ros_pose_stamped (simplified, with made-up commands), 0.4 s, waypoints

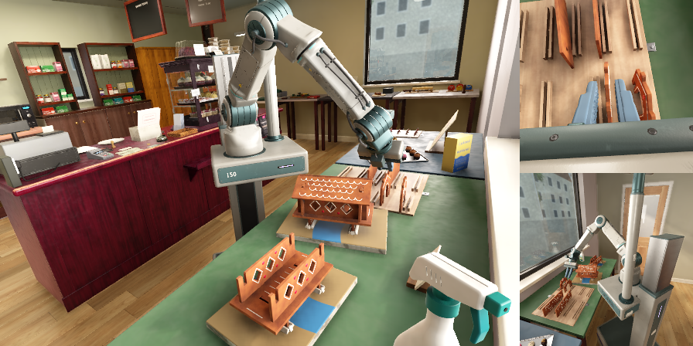R 378 390 121, -47 50 -72, 73 68 0, 20. Base. Camera 1108 -105 431, -93 14 -34, 18 98 -10
pose: {position: {x: 0.3781, y: 0.3897, z: 0.1210}, orientation: {x: -0.371, y: -0.851, z: -0.148, w: 0.340}}
gripper: {position: 0.0196}
base: {forward: 0.0000, left: 0.0000, turn_left: 0.000}

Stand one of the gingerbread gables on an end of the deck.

pose: {position: {x: 0.3638, y: 0.4041, z: 0.0743}, orientation: {x: -0.375, y: -0.848, z: -0.145, w: 0.345}}
